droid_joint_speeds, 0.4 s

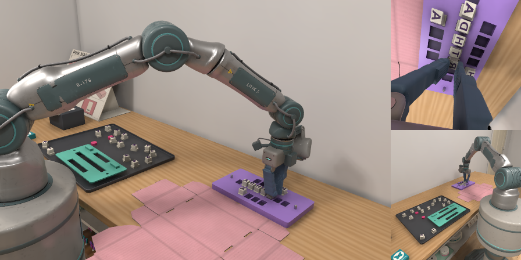R joints 23 61 64 0 55 58, 676 -282 803, -1 0 -100, 99 15 -1, 15. Torso joints 145. Base. Camera -66 -869 1371, 55 74 -38, 81 -59 2

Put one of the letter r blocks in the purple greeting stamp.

[0.00, -0.04, 0.03, 0.00, 0.01, 0.00, 1.00, 0.001, 0.000, 0.000, 0.000]
